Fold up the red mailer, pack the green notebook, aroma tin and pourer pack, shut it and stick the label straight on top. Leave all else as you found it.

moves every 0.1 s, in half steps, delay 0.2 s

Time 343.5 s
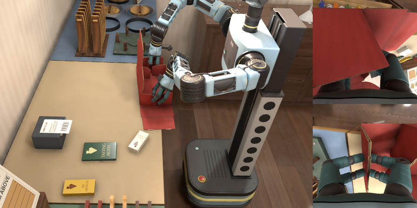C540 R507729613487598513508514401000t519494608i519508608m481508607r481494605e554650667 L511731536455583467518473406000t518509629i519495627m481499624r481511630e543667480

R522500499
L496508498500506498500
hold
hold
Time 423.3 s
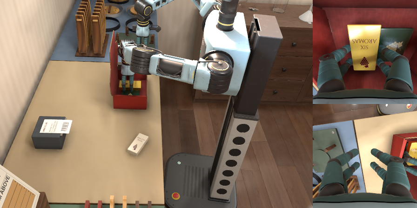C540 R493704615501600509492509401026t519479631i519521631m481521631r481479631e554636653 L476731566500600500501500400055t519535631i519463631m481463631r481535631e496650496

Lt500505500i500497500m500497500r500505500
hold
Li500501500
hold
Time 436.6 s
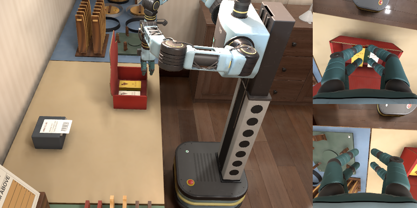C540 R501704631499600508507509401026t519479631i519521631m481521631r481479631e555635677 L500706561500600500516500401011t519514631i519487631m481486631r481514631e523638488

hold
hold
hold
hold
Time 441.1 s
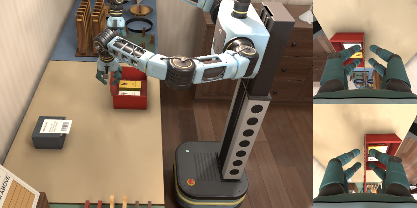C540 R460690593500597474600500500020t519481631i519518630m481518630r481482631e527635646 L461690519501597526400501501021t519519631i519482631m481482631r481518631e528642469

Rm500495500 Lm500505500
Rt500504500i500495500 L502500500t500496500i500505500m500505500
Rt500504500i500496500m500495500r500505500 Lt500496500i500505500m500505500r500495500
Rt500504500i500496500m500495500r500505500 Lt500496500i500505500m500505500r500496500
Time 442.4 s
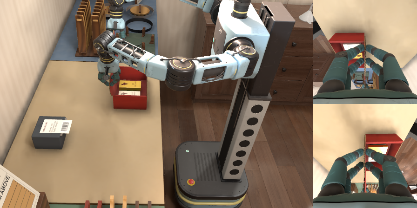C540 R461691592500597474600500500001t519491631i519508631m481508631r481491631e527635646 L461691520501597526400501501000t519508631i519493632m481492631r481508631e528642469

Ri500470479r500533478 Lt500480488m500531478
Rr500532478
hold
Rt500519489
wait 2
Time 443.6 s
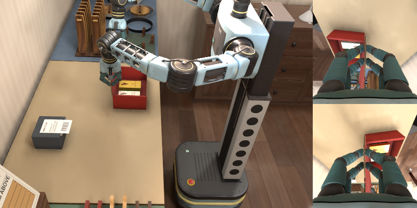C540 R462691592495597475598501483000t519493630i519506630m481506630r481494631e528634648 L463691520496597525401500483000t519507630i519495631m481494630r481506630e530642466

R539502482496590506500 L541500516504408508500
R535502480494592506500 L537502520506408508500
R533502477494592508500 L533502525506408508500e506482496
R531504475492592508500 L531502527508406508500
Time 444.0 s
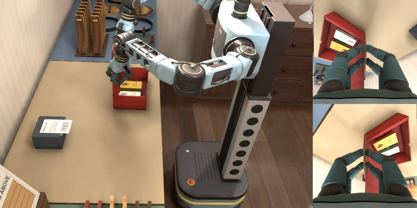C540 R468691590480596480579504438000t519493630i519506630m481506630r481494631e533629654 L469691522480596520422496438000t519507630i519495631m481494630r481507630e535640458

R529504471492590508500 L527502529508406508500
R523504469490590508500e488470462 L523502531510406508500
R521504469490590508500e484470453 L519502531510408508500
R515504467488590509500e480474445 L515502533512408509500
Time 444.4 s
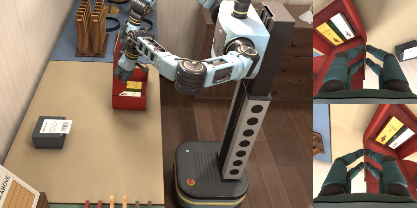C540 R472691587467594490539504408000t519493630i519506630m481506630r481494631e535624653 L473692526468594509462496407000t519507630i519495630m481494630r481506630e535638458

R515506469488586511500e480480445 L513504531513412511500
R523512477489564522500e488482462 L521510521511436522500
R533520487491536534500e499484484 L533518513507462534500
R542528494496516544500 L542526504504484544500
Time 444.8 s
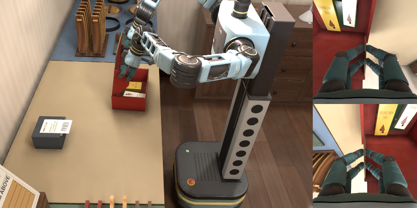C540 R475692582461592503491499400000t519493630i519506630m481506630r481494631e532620646 L475693530461592497511501401000t519507630i519495631m481494630r481507630e532636463

R544534498498504546500 L546530502502496548500
R542538502500494546500 L544532500498506548500
R536540504504484544500 L540532498494514546500
R530538509510476538500e488528503 L532528495490522538500
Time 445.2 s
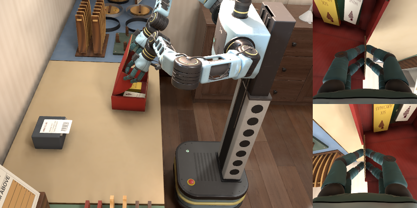C540 R481695581441580506482494402000t519493630i519506630m481506631r481494631e532617644 L481697531441581494520507402000t519507630i519495630m481494630r481506630e532637463

R522532509513474531500e488536509 L526524495485526531500
R514524507511480520500e490532508 L516516495489520520500
Re494522506 L510508500492512510500
hold
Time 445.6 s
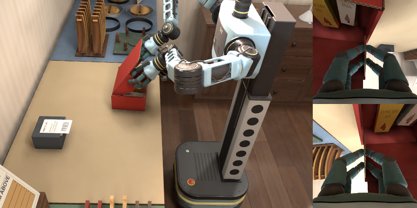C540 R485700582425566501495496400000t518493630i519506630m481506631r481494631e531620644 L485701530425567497508504400000t519507630i519495631m481494630r481507630e533641460

L502498502i500530479m500530480
hold
hold
Rt500510495i500484491m500483490r500517491
Rt500501500i500501500m500499500r500499500
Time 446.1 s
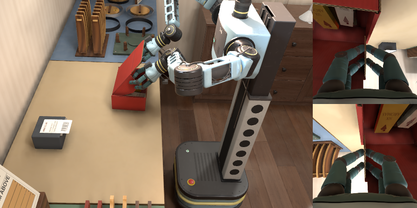C540 R486701582423564500498497400000t518493630i519506630m481506630r481494631e531622645 L486702530423564498504503400000t519507630i519495631m481495630r481507631e534641459

Rt500498500i500502500m500502500r500498500
R496506500502500500500t500496500i500504500m500504500r500496500
Rt500493500i500506500m500508500r500494500
Rt500492501i500507501m500508500r500493500 Lt500481489r500469478
Rt500493501
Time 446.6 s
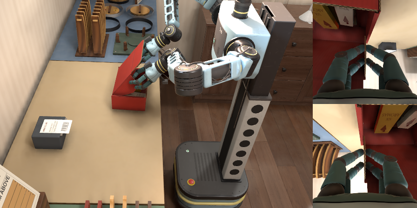C540 R485702582423564500498498400003t518490630i519509630m481509631r481490631e530623645 L486702530423564498504503400000t519507630i519495631m481494630r481507631e534641459

Rt500497501r500497500
Rt500501500m500501500
Rr500501500
hold
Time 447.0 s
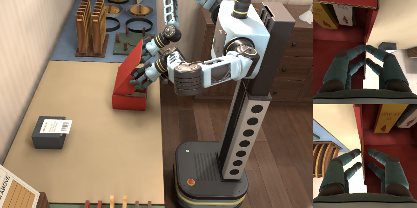C540 R485702582423564500498498400016t518483631i519515631m481516631r481484631e530623645 L486702530424565498504502400000t519507630i519495630m481494631r481507630e534641459

hold
hold
hold
R500500502
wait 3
R506512494505500524500e475544481
R507524488508502550500e456590460
R505534488507502572500e447622442
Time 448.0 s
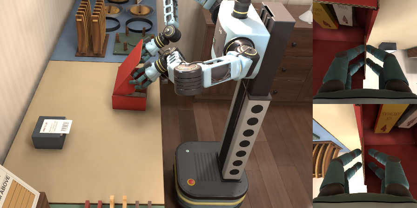C540 R485702583423564500498498400015t518484631i519515631m481516631r481485631e530623645 L486702530424565498504502400000t519507630i519495630m481494631r481507630e534641459

R500536490504500582500e458646448
R498538494502498584500e474654457 Le498500504
R498536496499498578500t500499500i500495500m500496500e493654466
R502528498501498558500e501612480
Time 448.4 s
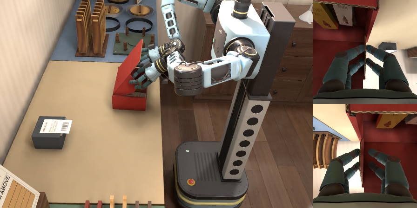C540 R484706581405532504497502400015t518484631i519515631m481516631r481484631e522644637 L486702530424565498504502400000t519507630i519495631m481494631r481507630e534641459

Ri500495500m500496500
Ri500495500m500495500
Ri500495500
R504500500i500495500m500496500
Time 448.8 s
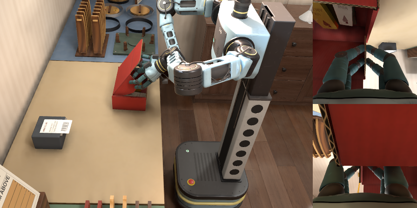C540 R483710581400504503497501400012t518483631i519511631m481513631r481483632e522657634 L486702530424565498504502400000t519507630i519495631m481494630r481507630e534641459

Ri500495500m500495500
Ri500497500
Rt500504499i500494497m500495498r500508497
Rt500513495i500483490m500484491r500521491 Lm500530479r500468477
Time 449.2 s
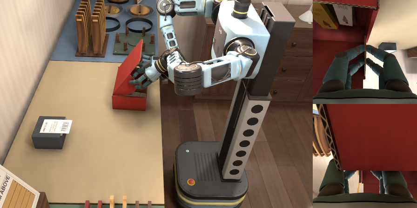C540 R484710581400501503497501400007t518482631i519506631m481508631r481483632e523658634 L486702530424565498504502400000t519507630i519495631m481494631r481507630e534641459

Rt500521490i500473481m500474482r500533482
Rt500520490i500473480m500474481r500534480
Ri500473480m500478484
Rt500517491
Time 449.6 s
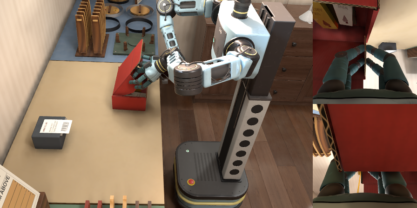C540 R484710581400501503497501400000t518487629i519501629m481500628r481486631e523658634 L486702530424565498504502400000t519507630i519495631m481494630r481507630e534641459

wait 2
Lt500490495i500516491m500516491r500482490
Lt500501500i500501500m500501500r500501500
Lt500502500i500498500m500498500r500502500
Lt500504500i500496500m500496500r500504500
Lt500503500i500495500m500495500
hold
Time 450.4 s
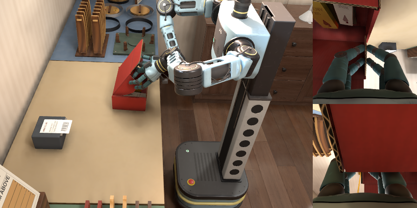C540 R484710581400501503497501400000t518488629i519500629m481500628r481487630e523659634 L486702530424565498504502400001t519510630i519493631m481493631r481510631e534641459

Lr500501500
hold
hold
Lt500500499
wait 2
Lt500499499
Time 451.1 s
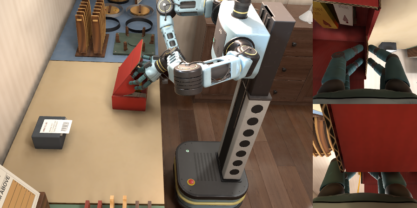C540 R484710581400501503497501400000t518488629i519500629m481500628r481487630e523659634 L486702530423564498504502400009t519514630i519489631m481488631r481513631e534641459

hold
L504496500t500502500i500495500m500496500r500503500
L522484497500500492500t500503501m500495500
L540470490499500484500t500508501i500491500m500491500r500507500
L546468462499500472500t500521501i500481500m500481500r500518500
L541474432497502466500t500512500i500493500m500493500r500507500e563470435
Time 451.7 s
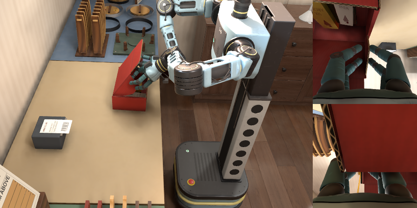C540 R484710581400501503497501400000t518488629i519500629m481500628r481487630e523658634 L487701530425566498504502400015t519517630i519485631m481485631r481515631e534641459

L526478415492512462500t500515500i500485500m500485500r500515500e583476420
L512474415490526464500t500511500i500484500m500484500r500516500
L499464434485544469500m500485500
L490452456483560475500
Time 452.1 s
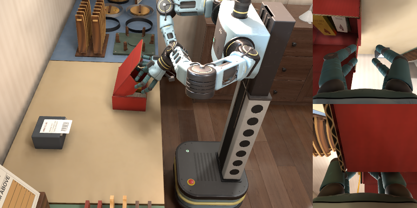C540 R484710581400501503497501400000t518487629i519500629m481500628r481487630e523658634 L493697520438578498501499400046t519534631i519472631m481472631r481528631e542636450

L487446475479572479500
L483442483479578481500
L483442487477580481500
L481440487479580481500
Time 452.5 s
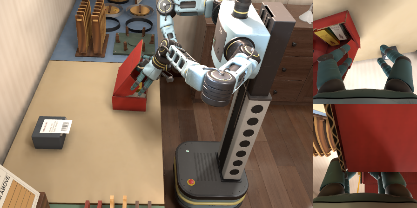C540 R484710581400501503497502400000t518487629i519500629m481500628r481488630e523658634 L492690513451587508468491405066t519541631i519459631m481459631r481540631e554635441

L481442489479580481500
L480442493479580481500e473472525
L472446509477578479500
L465450528475578477500
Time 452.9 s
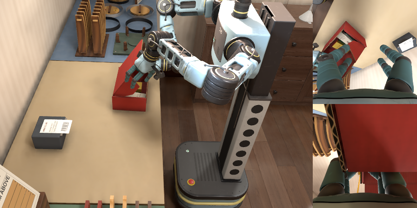C540 R484710581400502503497502400000t518487629i519500629m481500628r481488630e523658634 L489681510467593516430487429066t519541631i519459631m481459631r481541631e555632441

L450456558473576475500
L440462585473574473500
L437472607475568473500
L441480619477560475500e406480678
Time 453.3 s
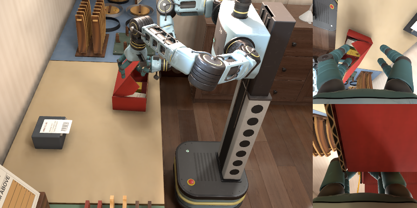C540 R484710581400502503497502400000t518487629i519500629m481500628r481488630e523658634 L483673515487598513406492467066t519541631i519459631m481459631r481541631e545627450

L457496622481546481500
L473508621485532489500
L489522617492518494500
L501532606t500501500i500498500m500498500r500502500
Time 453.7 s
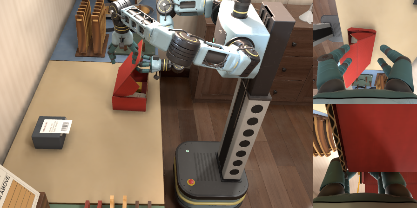C540 R484710581400502503497501400000t518487629i519500629m481500628r481488630e523658634 L474670533504600502400504498066t519541631i519459631m481459631r481541631e529623476

Rt500517492i500475481m500477483r500531480 L523542575498502496500
L542546540500500492500t500503500i500497500m500497500r500503500e493516516
L545544514499500486500e496516498
L536540500501500484500t500503500i500498500m500497500r500503500e494516498
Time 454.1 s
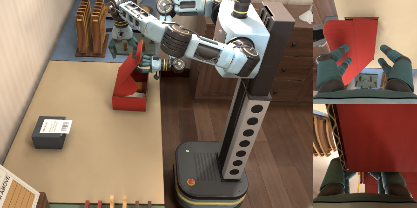C540 R484710581400502503497501400000t518487629i519500629m481500628r481488630e523658634 L475676549508600499400508504068t519542631i519458631m481458631r481542631e524626494

L526540499499500482500i500497500
L520542499499500482500m500496500
L516544499499500480500
L514546497499500480500t500496500i500502500m500501500r500497500
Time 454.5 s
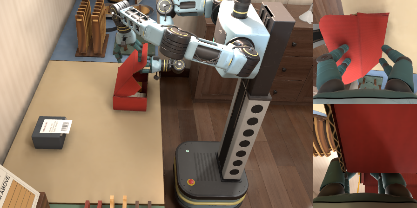C540 R484710581400501503497501400000t518487629i519500629m481500627r481488630e523659634 L480681549517599499402517504073t519545631i519456631m481456631r481545631e524628494

L512542497499500484500t500494500i500510500m500510500r500491500
L512536497498500490500t500485499i500524498m500524498r500478498
L512530497498500494500t500477496i500536492m500537492r500465492
L510526498t500499500i500501500m500501500r500501500
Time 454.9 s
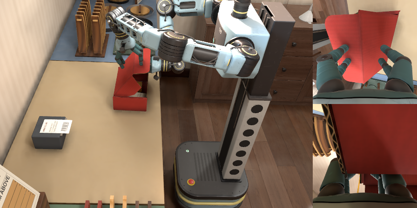C540 R484710581400501503497501400000t518487629i519500629m481501627r481488630e523659634 L482688549528596499404528504067t519541631i519458631m481459631r481541632e522633496

L506524498500498510500t500508501i500491501m500491501r500512501
L506522498501500520500t500509502i500487502m500487502r500513502
R502498500500500500500 L506518498501500528500t500504500i500489501m500489501r500510500
L504514498501500532500t500498500i500496501m500496501r500501500
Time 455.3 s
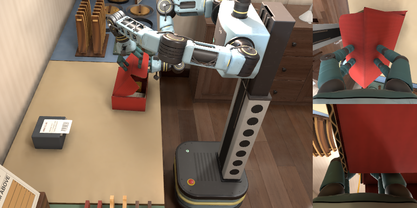C540 R484710581400501503497501400000t518487629i519500629m481501627r481488630e523659634 L484692550527596499404527504057t519537631i519463631m481464631r481535631e522635495

R502498500 L502512498501500532500i500499501m500499501r500498500e508480464
L500512498501500530500i500502500r500497500
L500510498501500522500i500504500m500503500
Li500504500m500504500
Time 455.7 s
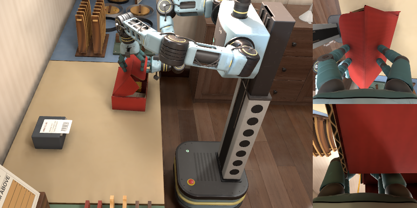C540 R484710581400501503497501400000t518487629i519500629m481501627r481488630e523659634 L483693549513599499401513504060t519535631i519459631m481459631r481537631e523633490

Li500505500m500505500
Li500505500m500506500
Li500505500m500506500
Li500505500m500506500
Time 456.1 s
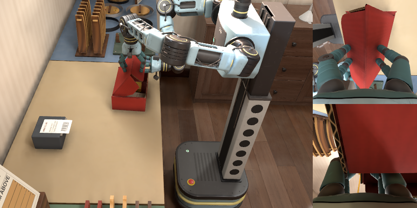C540 R484710581400501503497501400000t518487629i519500629m481501627r481488630e523659634 L483694549506600500400506504057t519535631i519462631m481461631r481536631e524631487

Li500505500
Lm500505500
hold
Li500504500m500505499
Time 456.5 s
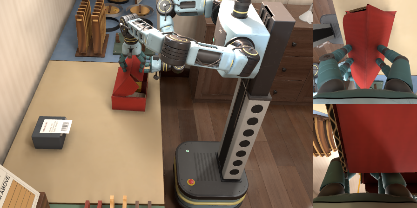C540 R484710581400501503497501400000t518487629i519500629m481501627r481488630e523659634 L483694550506600500400506504055t519535631i519464631m481464631r481536631e524631487

hold
Rt500509497i500486492m500487493r500517492
Rt501500500i500501500m500500499r500501500
Rt500499500m500501500r500499500
Lm500504500
hold
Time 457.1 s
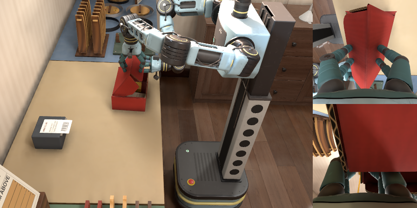C540 R484710581400501503497501400000t519486630i519501629m481502628r481487631e523659634 L483694550505600500400505504054t519535631i519465631m481465631r481536631e524631487

hold
Lr500499500
Rr500502499
R522498499t500500499i500500499m500500499r500501499e504512510
R556498498e515540521
R590498496e527570533
R612498495e552606550
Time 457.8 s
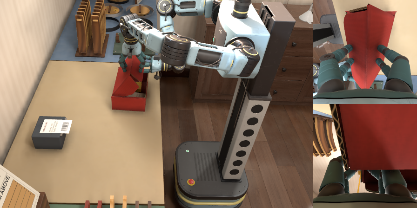C540 R485710581400501503497501400002t518485629i519502629m481503628r481485630e523659634 L483694549505600500400505504054t519535631i519465631m481465631r481536631e524631487

R598498496t500501500e560606551
R564496499t500504500r500502499e548576538
R531498523500508502500t500502501i500510502m500508502r500501500e544550540 Li500502499m500503500
R513498560500522502500t500500502i500512502m500510503r500499501e561548559
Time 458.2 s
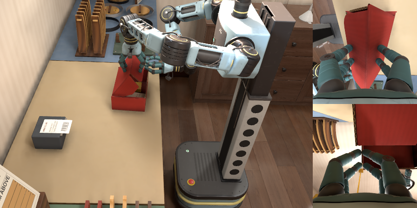C540 R502710580400502503497501400000t518486629i519502628m481503627r481486630e531675642 L483694549505600500400505504054t519535631i519466631m481466631r481536631e524631487

R506498592500534498500t500488502i500521502m500520503r500489501e579548577 Lr500498500
R501496606498538492500m500517502e584536582
R490494601497532478500i500512501e578514581 Li500502500
R480490585498522462500m500507501e569492579
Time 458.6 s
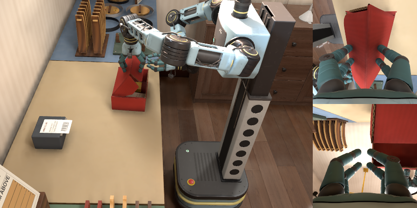C540 R503709590401503514486501401018t518482631i519516630m481515630r481482631e538681649 L483694549505600500400505504054t519535631i519465631m481465631r481535631e524631487

R469484567496514446500e555472574 Lm500503500
R462480558495508432500
R460478550489504434500i500501500
R460478548478500449500 Lt500499500i500501501
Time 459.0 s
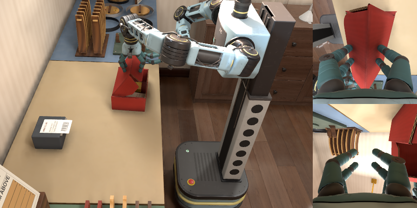C540 R499709604407525527473504404033t518475631i519524631m481524631r481475631e549681662 L483694549505600500400505504054t519535631i519465631m481465631r481535631e524631487

R470482537477500467500
R483488525481500483500 Lm500502500
hold
R498498502
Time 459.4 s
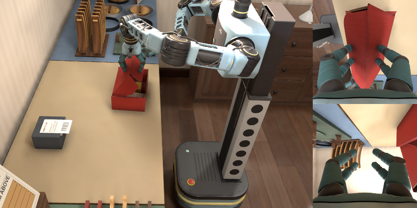C540 R493706611418552524474502404033t518475631i519525631m481525631r481475631e554672671 L483694549505600500400505504054t519535631i519465631m481465631r481535631e524631487

hold
hold
L504508496501500516500t500497500i500505499m500505499r500496500
L508516494501500530500t500494499i500510498m500510498r500490499
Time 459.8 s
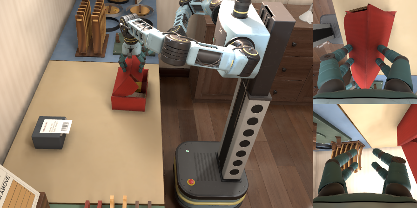C540 R492706612419554522474500404033t518475631i519525631m481525631r481475631e556670673 L483694549505600499400505504054t519535631i519465631m481465631r481535631e524631487

L518528491502500548500m500510499r500491499
L526536491503500558500i500508499m500508499e520472453
L534544493505500558500
L536546494504502554500i500504500
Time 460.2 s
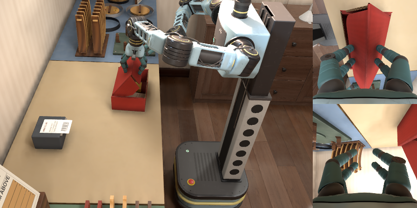C540 R492706612419554522474500404033t518475631i519525631m481525631r481475631e556670673 L484697549484599499401484504045t519531630i519470630m481470631r481531631e526629481

L534546497504502544500i500503500
L530544497503502534500i500502500m500503500
L526540497503500524500
L522534497
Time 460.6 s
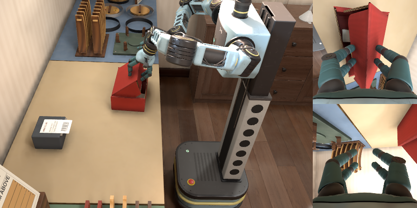C540 R492706612419554522474500404033t518475631i519525631m481525631r481475631e556670673 L488703549460592501408460504043t519531630i519471631m481471630r481530631e527626478

L516522497500500496500i500503499
L510510498499500480500
L504498498496500456500
L502490498497500440500
